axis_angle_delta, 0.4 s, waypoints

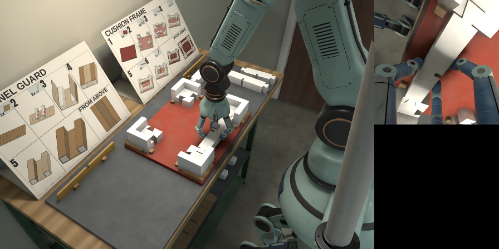R 311 3 51, 0 0 -100, 100 1 0, 45, tips 0 -33 147, 24 15 146, -25 15 146. Base. Camera -5 645 782, 39 -60 -70, -85 -53 -1

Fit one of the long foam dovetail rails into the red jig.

position: 0.0 0.0 -0.5; rotation: -0.03 -0.99 0.16 0.1; gripper: 4.2; thumb: 0.0 0.1 0.0; index: 0.0 -0.1 0.0; middle: 0.0 -0.1 0.0
base: 0.0 0.0 0.0
